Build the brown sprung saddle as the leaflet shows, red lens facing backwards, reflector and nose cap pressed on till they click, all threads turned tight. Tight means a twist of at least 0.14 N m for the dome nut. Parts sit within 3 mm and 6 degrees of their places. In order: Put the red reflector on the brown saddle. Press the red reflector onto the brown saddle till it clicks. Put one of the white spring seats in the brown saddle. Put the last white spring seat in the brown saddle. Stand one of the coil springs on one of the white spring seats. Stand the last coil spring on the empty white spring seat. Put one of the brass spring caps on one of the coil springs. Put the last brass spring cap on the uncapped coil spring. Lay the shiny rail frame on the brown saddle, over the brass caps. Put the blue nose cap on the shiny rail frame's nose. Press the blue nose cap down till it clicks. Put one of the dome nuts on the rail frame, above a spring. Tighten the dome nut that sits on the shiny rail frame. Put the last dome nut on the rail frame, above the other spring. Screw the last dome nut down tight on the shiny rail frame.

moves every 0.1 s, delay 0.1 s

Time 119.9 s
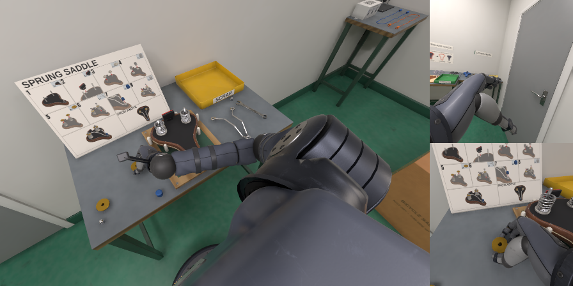C554 R428645334439579491485500599022t515519624i515571625m507543569r490541561l479539556e540613331 L355551235429550550570542558096t515512623i521394624m504394625r487393622l472396602e410614198 E450553

R500485500r500501499
hold
Rt500505499
hold
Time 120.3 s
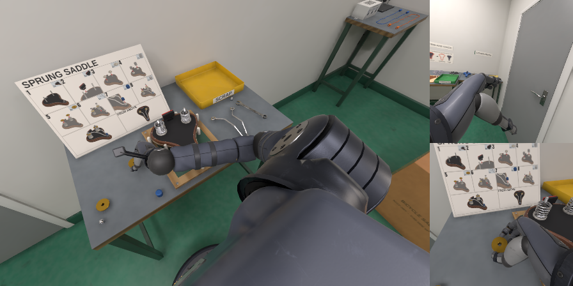C554 R427641335439579491485500599023t516520625i515572626m507543568r490541560l478540555e539612332 L355551235429550550570542558096t515512623i521394624m504394625r487393622l472396602e410614199 E450553

R501498501t500506499i500493499
R506491509500502500500m500501499r499500499l500500499e504493508
R512482520500504499500
R516475527500505499500
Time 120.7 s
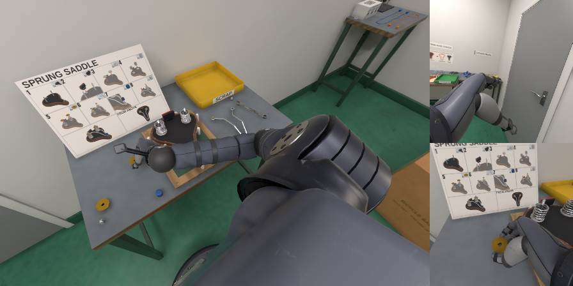C553 R430637339439579493488500599023t516520624i514571626m507544567r490541560l478540554e541609335 L355551235429550550570542558096t515512623i521394624m504394625r487393622l472396602e410614199 E450553

R518471530500505499500
R519470532500506499500
R519470532500506498500e512479516
R518470532500506498500e511478516
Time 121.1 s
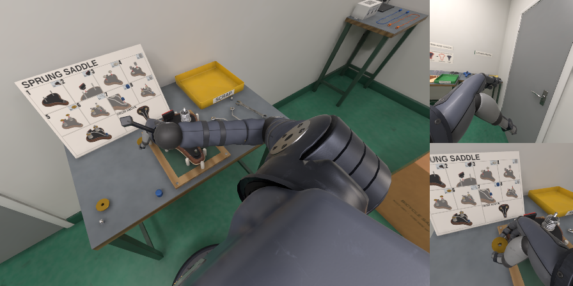C554 R438625353441580498497500600023t516520624i514571626m507544567r490541560l478540554e546601341 L355551235429550550570542558096t515512623i521394624m504394625r487393622l472396602e410614199 E450553

R518471531500506499500e511479513
R517477529501506499500e511482510
R515485525501504499500
R511498518500503499500
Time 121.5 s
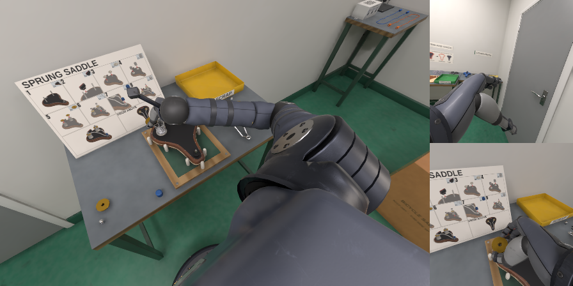C554 R445615365442581503504499600023t516520624i514571626m507544567r490541560l478540554e551593345 L355551235429550550570542558096t515512623i521394624m504394625r487393622l472396602e410615198 E450553

R506508511
R503508505
hold
R500500500
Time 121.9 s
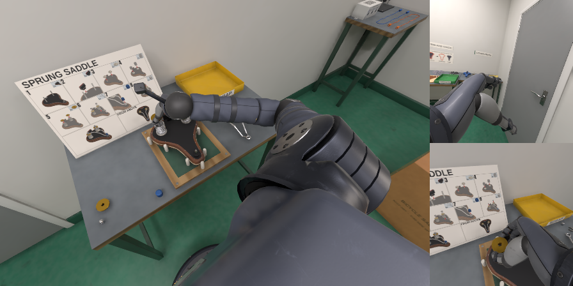C554 R447618368442582504506500600023t516520624i514571626m507544567r490541560l478540554e553593345 L355551235429550550570542558096t515512623i521394624m504394625r487393622l472396602e410615198 E450553

hold
hold
R500503500501500500500
R500507499
R500511499501500500500
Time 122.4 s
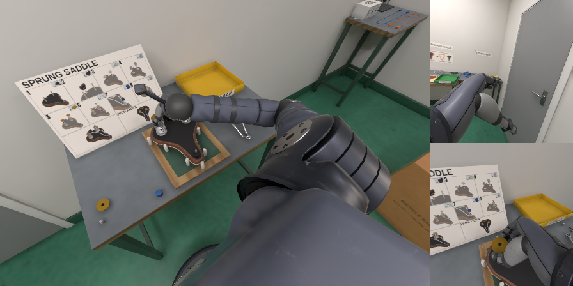C554 R447619368442582504506499600023t516520624i514571626m507544567r490541560l478540554e553594345 L355551235429550550570542558096t515512623i521394624m504394625r487393622l472396602e410615198 E450553

R500513500t500505499i501495499
R500514500m500500501
R500513499r500500501l501500501
R500508500
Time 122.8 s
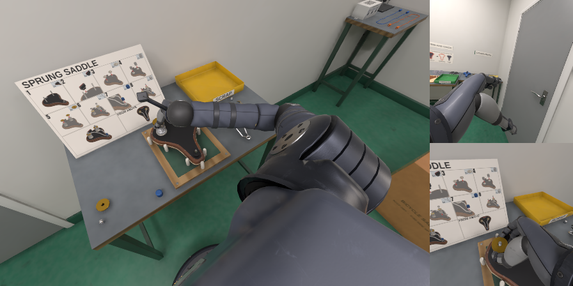C554 R447625368442582505506498600023t515520624i515571626m507544567r490541560l478540554e554596343 L355551235429550550570542558096t515512623i521394624m504394625r487393622l472396602e410615198 E450553

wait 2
Rt501504500i501496500
Rt500501500i500499500
Rt500499500i500501500
Rt500498500i500502500
Rt500497500i500503500
Rt500495500i500504500
Rt500495500i500507500m500499503r500500502l500500502
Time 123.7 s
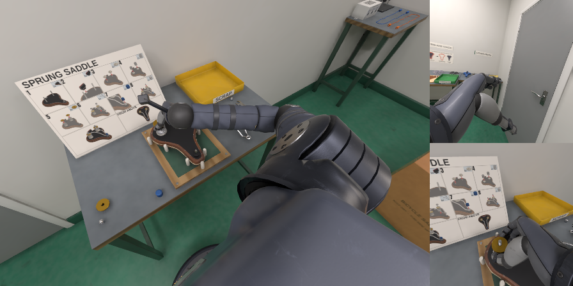C554 R447626368442582505506498600028t516516624i515575626m507544568r490541561l479540555e554596343 L355552235429550550570542558096t515512623i521394624m504394625r487393622l472396602e410615198 E450553

Rm500499505r500499503
Rm500500505r500499504
Rl500500502
R501498499t499500500m500500502r500500502
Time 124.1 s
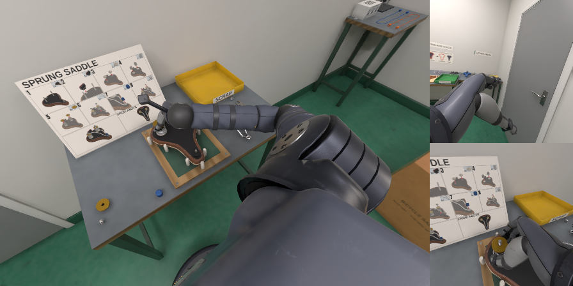C554 R447626368442582505506498600034t516513624i515581626m507544573r490540564l478540557e554596343 L355551235429550550570542558096t515512623i521394624m504394625r487393622l472396602e410615198 E450553

R506486498
R508476496500498500500t499499500i500501499r500500501l500499501
R494482486500495501500t500499500e497494505
R475494475500491501500
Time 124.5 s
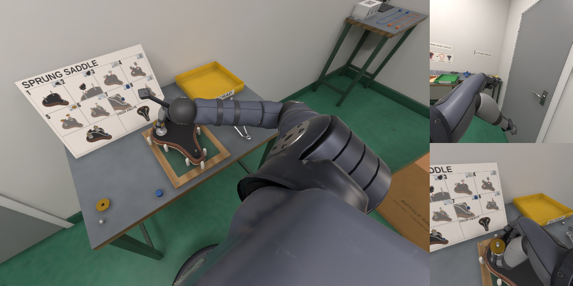C553 R447619365442581503502498600035t515512624i515581625m507543574r490540566l478540559e554593345 L355551235429550550570542558096t515512623i521394624m504394625r487393622l472396602e410615199 E450553

R463504469500489501500l501499501
R461509466500488501500
R463512461499487501500e472516493
R467512459499487501500e474514493
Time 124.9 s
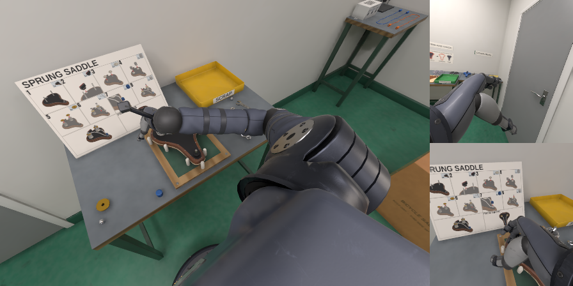C554 R432622350441581492484499599035t515512624i515582625m507543574r490540566l479539560e542601342 L355552235429550550570542558096t515512623i521394624m504394625r487393622l472396602e410615198 E450553

R471511456499487501500e476514491
R473511454500487501500e478514490
R477512453500487501500e480513489
R481512451499487501500e482513488
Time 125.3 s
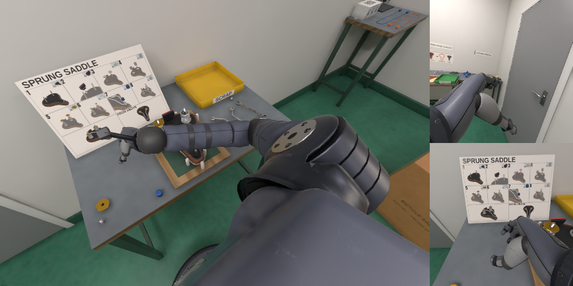C554 R420627330443580480465499594035t515512624i515582625m507543574r490540566l479539560e532606338 L355551235429550550570542558096t515512623i521394624m504394625r487393622l472396602e410614199 E450553

R485512450499488501500e485512487
R489512450499488501500
R491515454499489500500
R492518462499492500500
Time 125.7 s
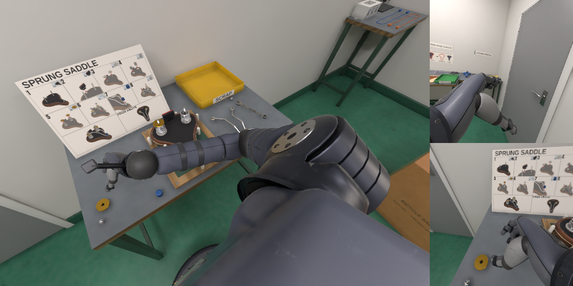C553 R414633308447579469450500586035t515512624i515582625m507543574r490540566l479539560e526612332 L355551235429550550570542558096t515512623i521394624m504394625r487393622l472396602e410614199 E450553

R492521476500495500500
R493521488
R496513496
hold
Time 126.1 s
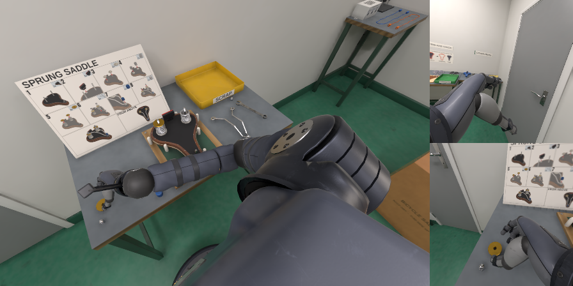C554 R412641301448579467446500584035t515512624i515582625m507543574r490540566l479539560e524616327 L355551235429550550570542558096t515512623i521394624m504394625r487393622l472396602e410614199 E450553

hold
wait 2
R497509498e498500499
R493517497
R493518497
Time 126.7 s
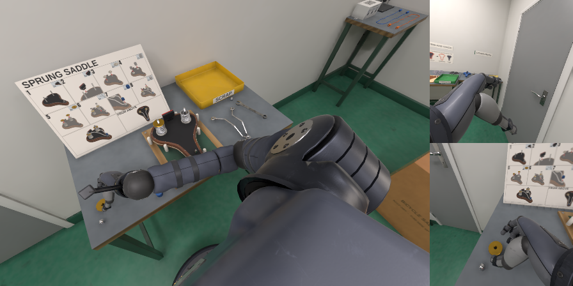C554 R411643301448579467446500584035t515512624i515582625m507543574r490540566l479539560e523616326 L355552235429550550570542558096t515512623i521394624m504394625r487393622l472396602e410615198 E450553

R495515497
R497512497
R498509498
R499505499
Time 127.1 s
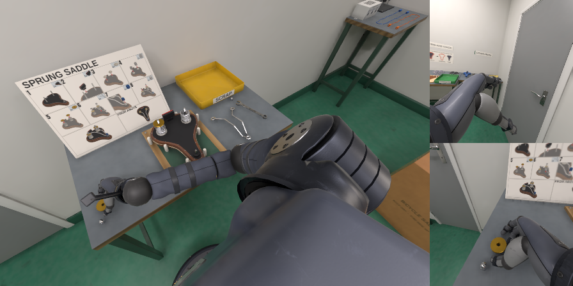C554 R409649299448579467446500584035t515512624i515582625m507543574r490540566l479539560e522618323 L355552235429550550570542558096t515512623i521394624m504394625r487393622l472396602e410615198 E450553

hold
hold
Rt498504500i500496500
Rt499505500i500495500
hold
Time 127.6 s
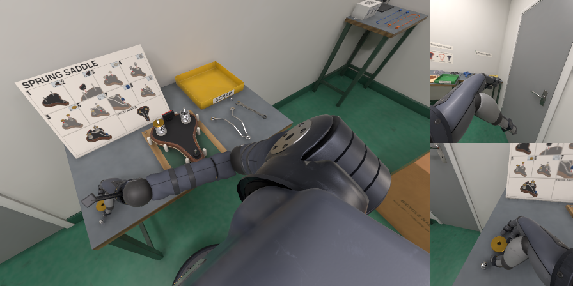C553 R408650299448579467446500584033t516513624i515579625m507543574r490540566l479539560e522618324 L355552235429550550570542558096t515512623i521394624m504394625r487393622l472396602e410615198 E450553

Ri500495500
Rt498504500i500495500
Rt498504500
Rt498505500i500496500
